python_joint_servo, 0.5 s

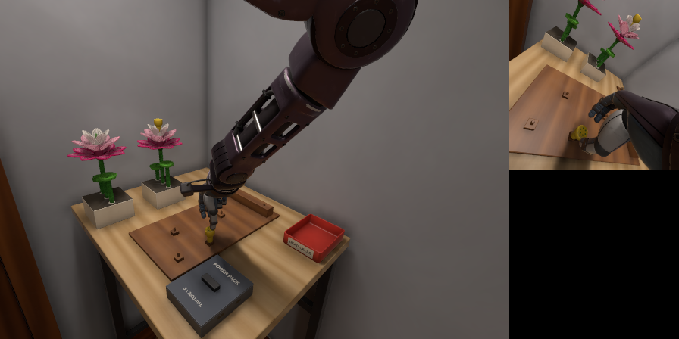R joints 46 72 -106 105 -16 -19 87, 345 -276 78, 0 0 -100, 89 45 0, 34, tips 12 16 104, 20 63 105, 5 63 105, -8 34 55, -18 33 50. Torso joints 824. Base. Camera -127 -368 402, 92 0 -38, 3 -100 7
arm.servo_j([0.802, 1.251, -1.855, 1.840, -0.278, -0.324, 1.523])
arm.gripper.move(0.034)
arm.move_thumb(0.012, 0.016, 0.104)
arm.move_index(0.020, 0.063, 0.105)
arm.move_middle(0.005, 0.063, 0.105)
arm.move_ring(-0.008, 0.034, 0.055)
arm.move_little(-0.018, 0.033, 0.050)
torso.move(0.824)
base.move(0.000, 0.000, 0.000)

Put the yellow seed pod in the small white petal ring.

arm.servo_j([0.754, 1.220, -1.815, 1.782, -0.319, -0.302, 1.557])
arm.move_thumb(0.013, 0.016, 0.104)
arm.move_index(0.020, 0.062, 0.105)
arm.move_ring(-0.009, 0.034, 0.056)
